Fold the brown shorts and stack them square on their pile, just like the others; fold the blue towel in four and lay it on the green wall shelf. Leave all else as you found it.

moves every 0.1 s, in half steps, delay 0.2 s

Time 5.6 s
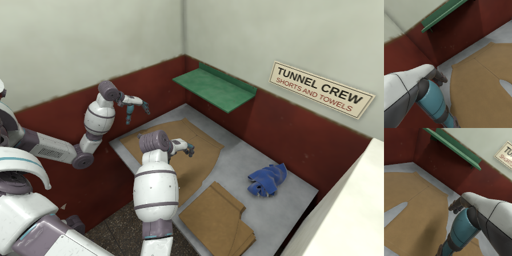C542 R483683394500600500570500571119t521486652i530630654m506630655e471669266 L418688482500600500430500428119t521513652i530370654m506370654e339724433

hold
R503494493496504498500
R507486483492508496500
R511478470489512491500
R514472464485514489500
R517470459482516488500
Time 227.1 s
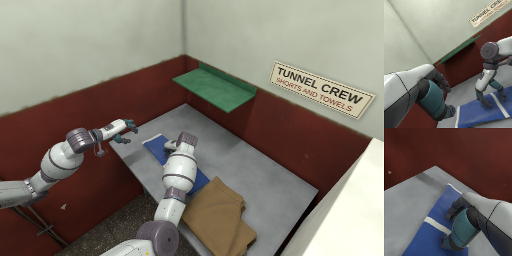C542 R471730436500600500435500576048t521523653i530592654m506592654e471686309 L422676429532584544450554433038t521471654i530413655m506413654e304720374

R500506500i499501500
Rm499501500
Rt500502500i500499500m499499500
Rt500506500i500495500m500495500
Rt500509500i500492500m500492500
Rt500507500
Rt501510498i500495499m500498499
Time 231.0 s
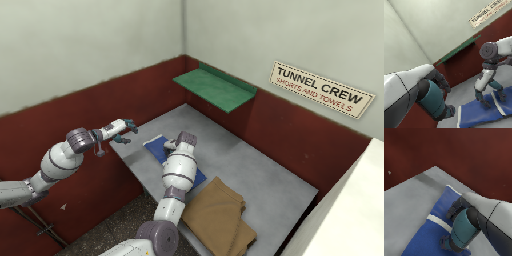C542 R471729436500600500435500576052t522522653i530594655m506595655e471686310 L422676429532584544450554433038t521471654i530413655m506413654e304720374

hold
Ri500501499
hold
Rt500503500i500496500m500497500
Rt500505500m500495500
hold
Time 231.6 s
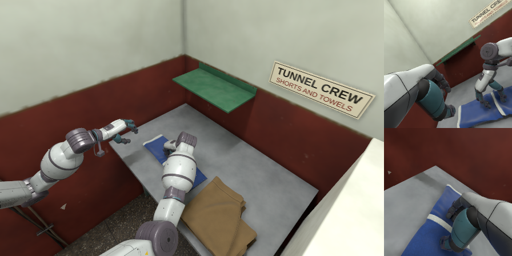C542 R470730436500600500435500576053t522521653i530594654m506595654e470686310 L422676429532584544450554433038t521471654i530413655m506413654e304720374

Rt500504500i500495500m500495500
Rt500504500i500495500m500495500
Rt500504500i500495500m500495500
Rt500504500i500495500m500495500
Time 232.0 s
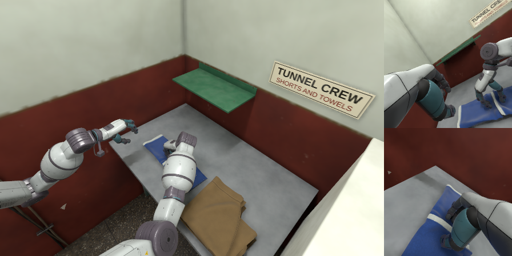C542 R470730437500600500435500576044t521525653i530590655m506590655e470686310 L421676429532584544450554433038t521471654i530413655m506413654e304720374

Rt500504500i500494500m500495500
Rt500505500i500494500m500495500
Rt500505500i500494500m500495500
Rt500505500i500494500m500495500
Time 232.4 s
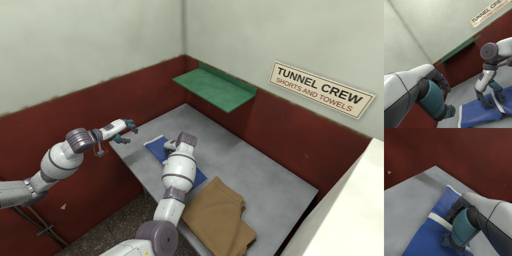C542 R470730437500600500435500576036t521528653i529585655m506585655e470686310 L421676429532584544450554433038t521471654i530413655m506413654e304720374

Rt500505500i500494500m500495500
Rt500506500i500493500m500495500
Rt500506500i500493500m500495500
Rt500506500i500493500m500495500
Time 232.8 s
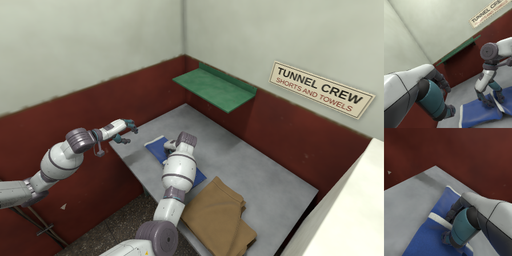C542 R470730437500600500435500576025t521533654i529577655m506579655e470686310 L421676429532584544450554433038t521471654i530413655m506413654e304720374

Rt500507499i500492499m500495500
Rt500507499i500492499m500495500
Rt500507499i500492499m500494500
Rt500502499i500492499m500494499
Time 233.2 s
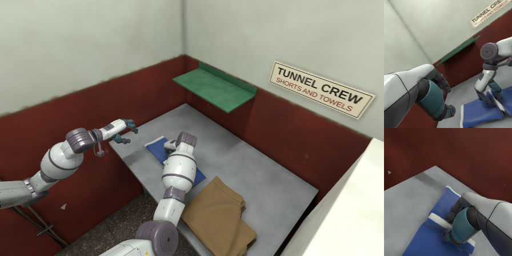C542 R470730437500600500435500576015t521537654i529571656m506574655e470686310 L421676429532584544450554433038t521471654i530413655m506413654e304720374

Ri500498499m500494500
Rm500494500
Rm500494500
Rm500496499
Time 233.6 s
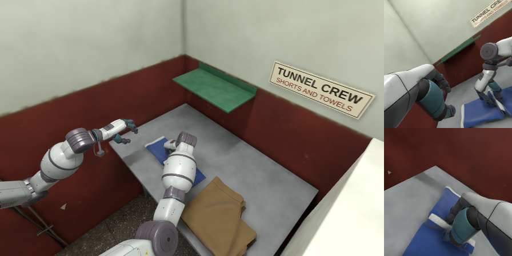C542 R470730437500600500435500576010t521537654i530567655m505568655e470686310 L421676429532584544450554433038t521471654i530413655m506413654e304720374

Rt501511498i500493498m501497498
Rt502521494i500486495m501494496
Rt503529490i499481492m501491495
hold
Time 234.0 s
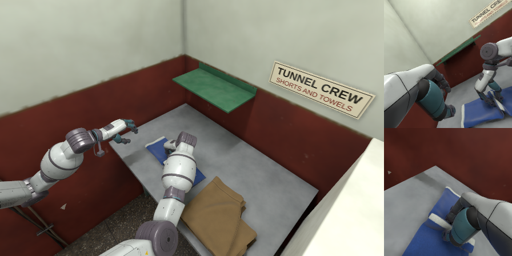C542 R470730437500600500435500576008t521538653i530567655m506566655e470686310 L421676429532584544450554433038t521471654i530413655m506413654e304720374

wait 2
Ri501482493m501491496
Rt503527491
hold
Rm500490496
R499506498i500481492
Rt503528490
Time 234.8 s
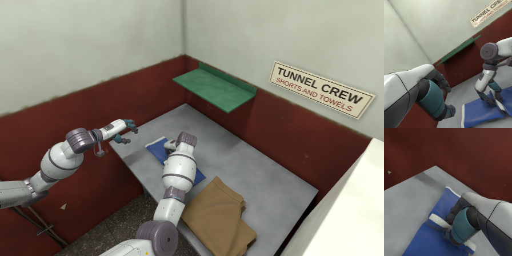C542 R470730437500600500435500576004t521540653i529565655m506565655e470686310 L422676429532584544450554433038t521471654i530413655m506413654e304720374

hold
Rt502529490
hold
hold
Rm502491495
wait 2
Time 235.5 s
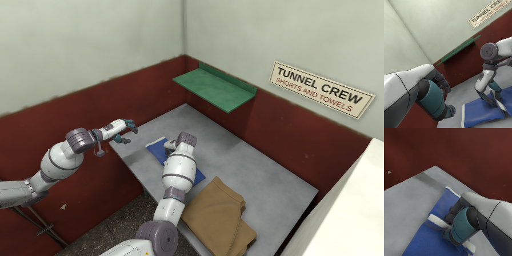C542 R470730437500600500435500576003t523540653i533564655m505563654e470686310 L422676429532584544450554433038t521471654i530413655m506413654e304720374

hold
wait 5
R499498498
R499490498e509492499
R500480500
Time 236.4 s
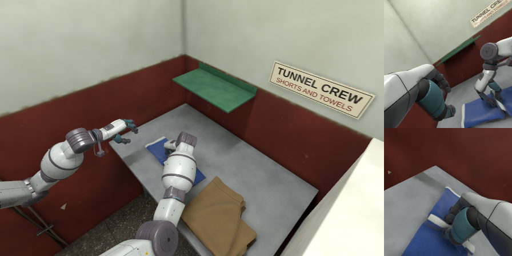C542 R470730437500600500435500576003t523540653i533564655m506563654e470686310 L422676429532584544450554433038t521471654i530413655m506413654e304720374

R502474499
R502470499
R502468499
R500464500
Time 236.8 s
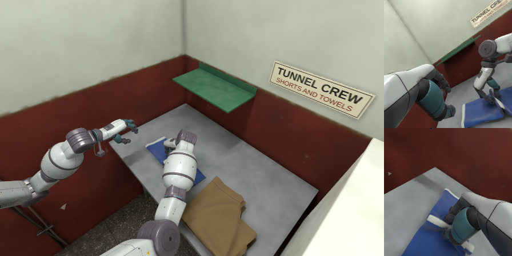C542 R470726436500600500435500576003t523540653i533564655m506563654e472685309 L422676429532584544450554433038t521471654i530413655m506413654e304720374

R500464500
R500462500
R500460500
R500460500
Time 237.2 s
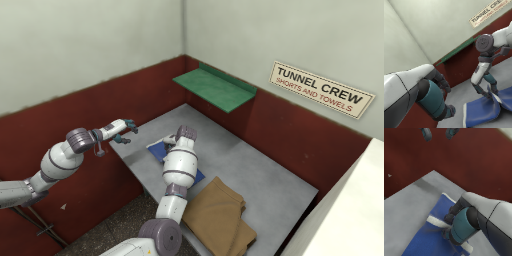C542 R471718436500600500435500576003t523540653i533564655m506563654e473683310 L422676429532584544450554433038t521471654i530413655m506413654e304720374

R500460500
R500460500
R500460500
R500460500
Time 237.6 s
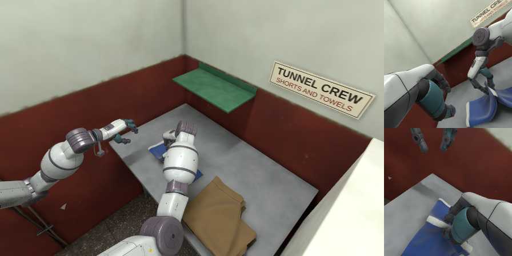C542 R471710436500600500435500576003t523540653i533564655m506563654e475680311 L422676429532584544450554433038t521471654i530413655m506413654e304720374

R500462500
R500464500
R500466500
R500468500
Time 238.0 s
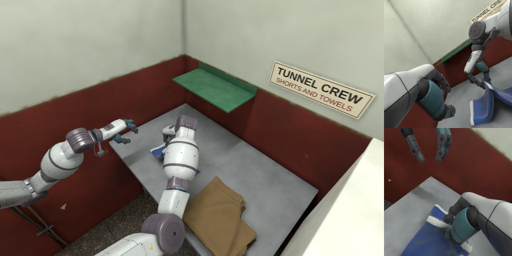C542 R471702436500600500435500576003t523540653i533564655m506563654e476677312 L422676429532584544450554433038t521471654i530413655m506413654e304720374

R500472500
R500476500
R500480500
R500488500
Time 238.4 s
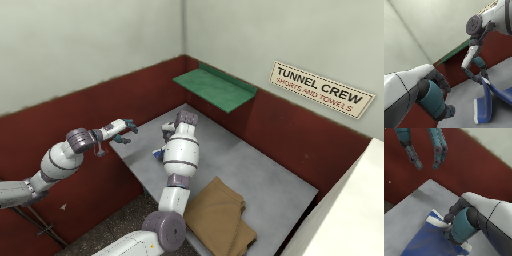C542 R471696436500600500435500576003t523540653i533564655m506563654e477674312 L422676429532584544450554433038t521471654i530413655m506413654e304720374

hold
hold
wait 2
R500484500
R500468500
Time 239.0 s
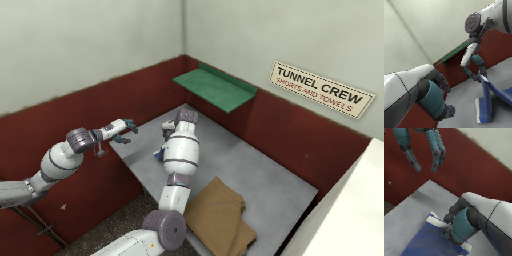C542 R471694436500600500435500576003t523540653i533564655m506563654e477673313 L422676429532584544450554433038t521471654i530413655m506413654e304720374

R500458500
R500462500
R500462500
R500462500
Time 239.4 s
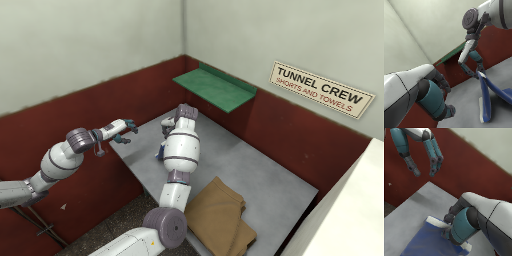C542 R471687436500600500435500576003t523540653i533564655m506563654e478670314 L422676429532584544450554433038t521471654i530413655m506413654e304720374

R500460500
R500460500
R500462500
R500462500
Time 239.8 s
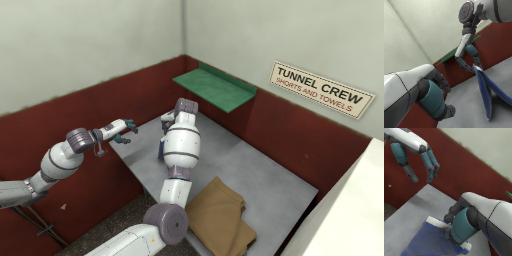C542 R471679436500600500435500576003t523540653i533564655m506563654e479667315 L422676429532584544450554433038t521471654i530413655m506413654e304720374

R500464500e508478504
R500466500501498502500e506482501
R502468499504500502500e506486501
R501462502505500504500e504486502
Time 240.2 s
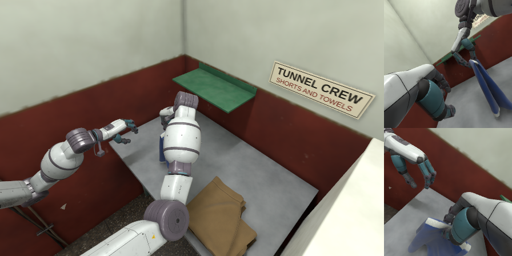C542 R471672436500600500435500576003t523540653i533564655m506563654e480662317 L422676429532584544450554433038t521471654i530413655m506413654e304720374

R500460500503500505500
R498458501503500505500
R500454503505500504500
R500454503505498504500
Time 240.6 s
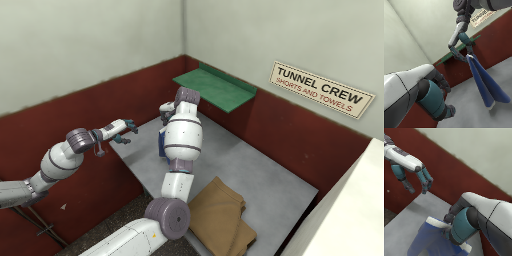C542 R471665436497600503435496576003t523540653i533564655m506563654e481659317 L422676429532584544450554433038t521471654i530413655m506413654e304720374

R498450501505498504500
R498448504506500505500
R498446504506500505500
R496446505506500505500
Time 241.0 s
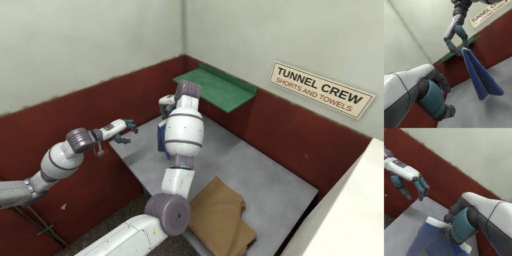C542 R470654437494600507435491575003t523540653i533564655m506563655e481656318 L422676429532584544450554433038t521471654i530413655m506413654e304720374

R497442507506500505500
R496444508506500505500
R494444509506500505500
R494442509506500505500
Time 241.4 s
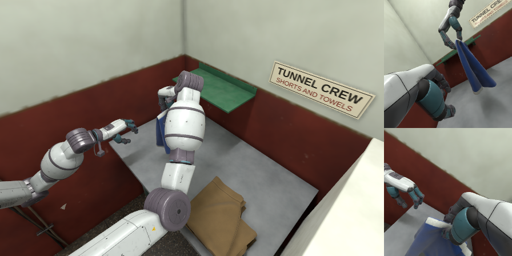C542 R470642438490599511436485575003t523540653i533565655m506563655e481651320 L422676429532584544450554433038t521471654i530413655m506413654e304720374

R494442509506500505500
R494444512506500505500
R492442513508500504500
R490442514509498506500
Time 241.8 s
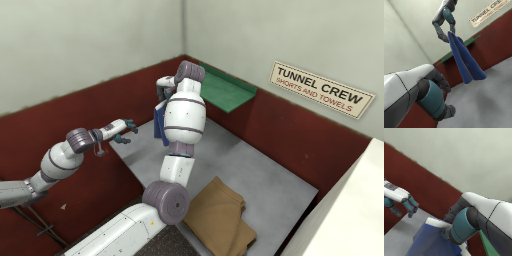C542 R468630440486598515436479574003t523540653i533565655m506563655e480645323 L422676429532584544450554433038t521471654i530413655m506413654e304720374

R490442514507498507500
R491446516506500505500m500491495
R491446516506500505500
R489446515506500505500
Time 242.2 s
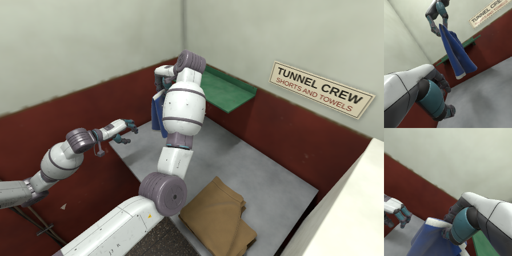C542 R466618444481596520437473572003t523540653i533565655m506563655e478638326 L422676429532584544450554433038t521471654i530413655m506413654e304720374

R487446516508500504500
R488448518508500504500e493464507
R489452520506500505500e498458501
R488452518506500505500t501528490i496480492e503454500
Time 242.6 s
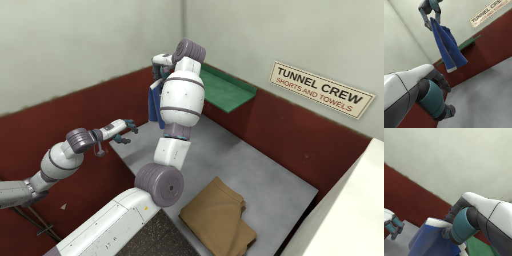C542 R463607447478594525438467571002t523541653i533565655m505563655e476631329 L422676429532584544450554433038t521471654i530413655m506413654e304720374

R488456518506500505500e503456498
R488458518506500505500e502456499
R488458518508500504500t499529490i491483493m501492496e502456499
R488460518508500504500m501492496e498458501
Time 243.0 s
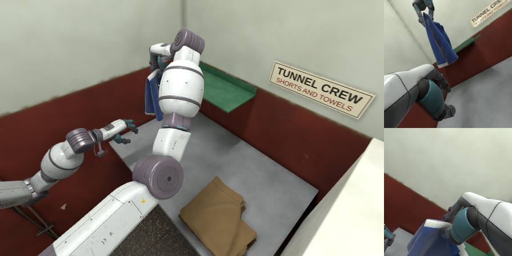C542 R461598451474593528439462570001t525540654i538563655m505561654e476621330 L422676429532584544450554433038t521471654i530413655m506413654e304720374

R488464518506500505500t500530490i491483492e492464503
R488466518506500505500i494480491m501491496e490466507
R488470518505500504500e491464504
R490472517504500502500i498478491m502491496e491462501
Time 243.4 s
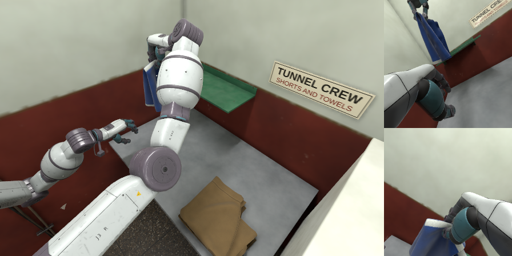C542 R458589455471590532440457568001t522542654i531565656m505561654e475612330 L422676429532584544450554433038t521471654i530413655m506413654e304720374

R490470514504500502500t501530489e490464500
R492478510504500502500e491476504
R495486506i498478491e496488501
Re502496499
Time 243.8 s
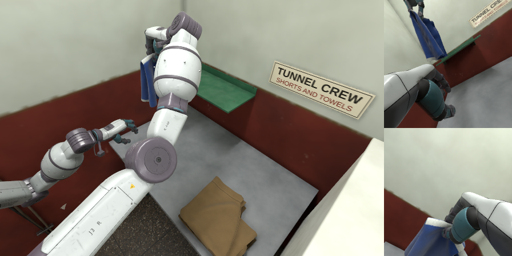C542 R456584459470589534441454567001t522541654i530565656m506560654e472604331 L422676429532584544450554433038t521471654i530413655m506413654e304720374

R503500500
hold
hold
hold
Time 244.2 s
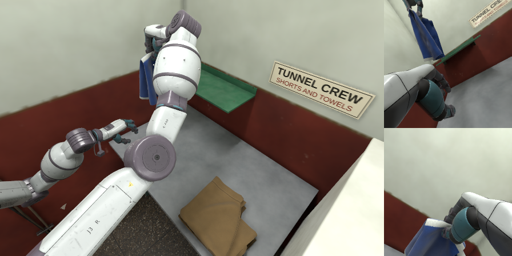C542 R456583460469589535441453566001t523541654i532564655m506561654e472603331 L422676429532584544450554433038t521471654i530413655m506413654e304720374

hold
R498498501
hold
hold
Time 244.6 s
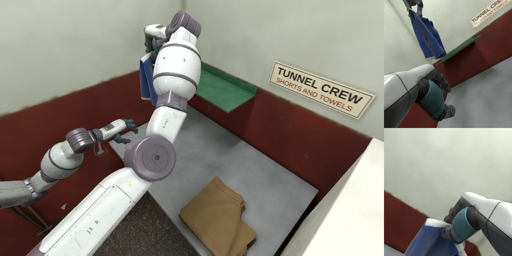C542 R456582459469588535441453566001t523541654i532564655m506561655e472602331 L422676429532584544450554433038t521471654i530413655m506413654e304720374

hold
hold
hold
hold
